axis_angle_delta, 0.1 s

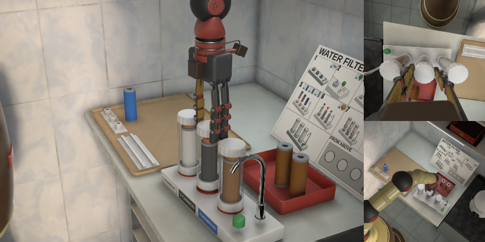R 631 -17 996, 0 0 -100, -35 94 0, 54. Base. Camera 329 -956 1471, 22 88 -42, 97 -25 -1

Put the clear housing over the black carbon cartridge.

position: 0.0 0.0 -0.1; rotation: -0.01 0.01 1.00 4.1; gripper: 6.6
base: 0.0 0.0 0.0
